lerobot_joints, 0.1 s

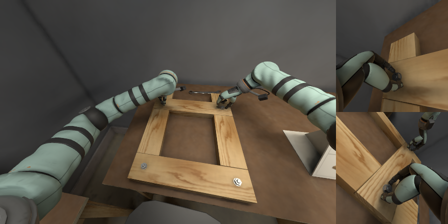R joints 84 46 -65 55 146 -90 -46, 616 -163 50, 0 0 -100, -7 100 0, 15, tips 13 20 105, 13 58 105, 6 36 62. L joints 72 35 -47 90 81 -134 137, 608 148 52, 0 -1 -100, -79 -61 0, 15, tips 13 -20 105, 13 -59 106, 5 -36 62. Torso joints 201. Base. Camera 171 17 461, 66 16 -74, 19 -98 -4
{"right_j1.pos": 84.1, "right_j2.pos": 46.1, "right_j3.pos": -64.5, "right_j4.pos": 55.2, "right_j5.pos": 145.8, "right_j6.pos": -90.4, "right_j7.pos": -46.4, "right_grip.pos": 18, "right_thumb_x.pos": 12.9, "right_thumb_y.pos": 20.0, "right_thumb_z.pos": 104.6, "right_index_x.pos": 13.1, "right_index_y.pos": 58.1, "right_index_z.pos": 105.4, "right_middle_x.pos": 5.7, "right_middle_y.pos": 36.2, "right_middle_z.pos": 62.0, "left_j1.pos": 72.1, "left_j2.pos": 35.4, "left_j3.pos": -47.4, "left_j4.pos": 89.8, "left_j5.pos": 80.6, "left_j6.pos": -134.5, "left_j7.pos": 137.0, "left_grip.pos": 18, "left_thumb_x.pos": 12.7, "left_thumb_y.pos": -20.2, "left_thumb_z.pos": 104.8, "left_index_x.pos": 12.7, "left_index_y.pos": -58.9, "left_index_z.pos": 105.5, "left_middle_x.pos": 5.2, "left_middle_y.pos": -36.5, "left_middle_z.pos": 62.4, "t1.pos": 201.4, "forward.pos": 0.0, "left.pos": 0.0, "turn_left.pos": 0.0}

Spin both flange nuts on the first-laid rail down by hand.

{"right_j1.pos": 84.1, "right_j2.pos": 46.1, "right_j3.pos": -64.6, "right_j4.pos": 55.0, "right_j5.pos": 145.7, "right_j6.pos": -90.3, "right_j7.pos": -46.4, "right_grip.pos": 17, "right_thumb_x.pos": 12.0, "right_thumb_y.pos": 21.0, "right_thumb_z.pos": 104.6, "right_index_x.pos": 12.5, "right_index_y.pos": 59.0, "right_index_z.pos": 105.4, "right_middle_x.pos": 5.7, "right_middle_y.pos": 36.8, "right_middle_z.pos": 61.6, "left_j1.pos": 72.0, "left_j2.pos": 35.5, "left_j3.pos": -47.4, "left_j4.pos": 89.7, "left_j5.pos": 80.5, "left_j6.pos": -134.2, "left_j7.pos": 136.7, "left_grip.pos": 18, "left_thumb_x.pos": 12.4, "left_thumb_y.pos": -20.0, "left_thumb_z.pos": 105.1, "left_index_x.pos": 12.5, "left_index_y.pos": -58.7, "left_index_z.pos": 105.5, "left_middle_x.pos": 5.1, "left_middle_y.pos": -36.5, "left_middle_z.pos": 61.9, "t1.pos": 201.3, "forward.pos": 0.2, "left.pos": 0.1, "turn_left.pos": 0.0}
